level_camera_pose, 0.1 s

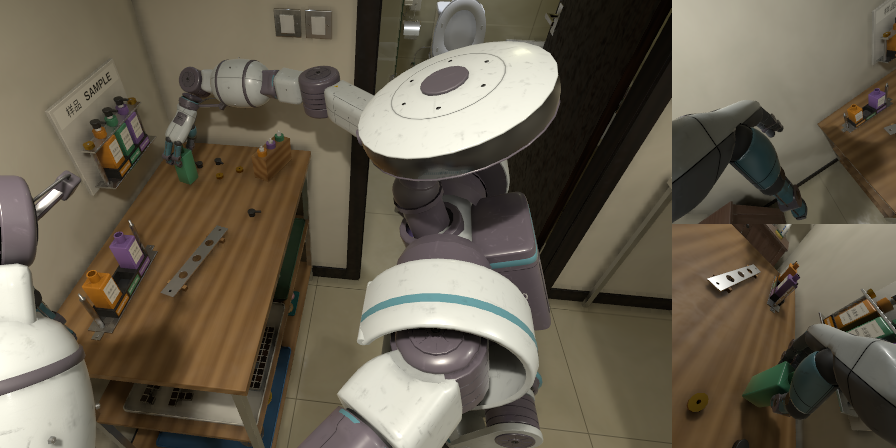R -518 825 1155, -23 97 10, -38 0 -92, 45, tips 22 24 153, 33 90 155, 9 90 154. L -404 455 276, 0 100 0, 98 0 -20, 119, tips 21 14 152, 30 -130 154, 6 -130 154. Base. Camera 1761, 1 70 71, 100 -1 0
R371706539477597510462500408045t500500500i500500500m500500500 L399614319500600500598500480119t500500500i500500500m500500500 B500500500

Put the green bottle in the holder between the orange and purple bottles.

R371700539477597510461500408030t501513497i499492499m499492498
